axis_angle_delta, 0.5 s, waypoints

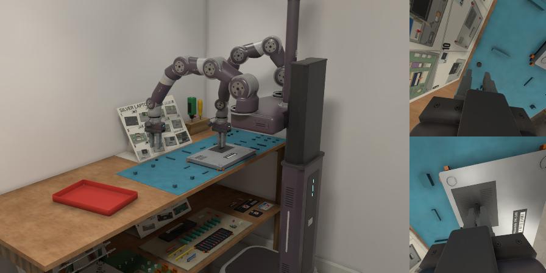R 356 -66 46, -1 0 -100, -100 1 1, 13. L 555 236 81, 1 0 -100, -97 -25 -1, 28. Base. Camera -928 1764 785, 58 -76 -30, -80 -61 0

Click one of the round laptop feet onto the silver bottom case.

right position: 4.3 -8.8 3.9; rotation: 0.01 0.01 1.00 14.6; gripper: 3.2
left position: -0.3 0.1 -5.8; rotation: 0.49 -0.87 0.09 0.1
base: 0.0 0.0 0.0
